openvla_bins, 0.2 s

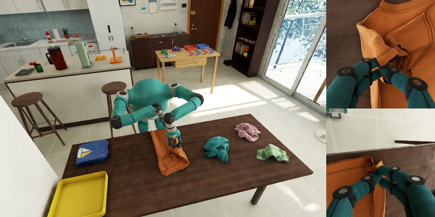R 68 145 1375, 51 64 57, 83 -55 -13, 0, tips 0 -7 146, 12 4 147, -12 4 147. L 90 260 1132, 23 85 47, -97 23 7, 0, tips 0 7 147, 12 -4 147, -12 -4 148. Base. Camera 959, -5 -82 -58

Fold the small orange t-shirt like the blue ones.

121 131 129 130 138 113 0 128 128 128 128 128 128 128 128 128 114 136 130 131 150 133 0 128 128 128 128 128 128 128 128 128 128 128 128
